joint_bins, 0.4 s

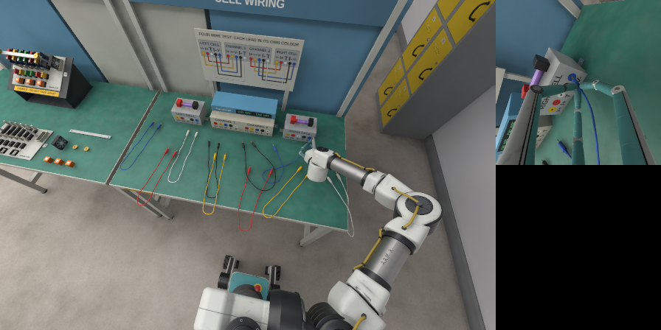R joints 107 37 -123 91 -150 41 92, 816 -188 49, 84 4 -54, -54 -2 -84, 6, tips 0 -9 199, 9 4 199, -9 4 199. Torso joints 280. Base. Camera 126 6 986, 47 10 -88, 20 -98 0

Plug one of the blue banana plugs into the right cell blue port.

127 123 130 120 134 131 127 0 128 133 127 122 124 126 134 125 126 128 128 128 128
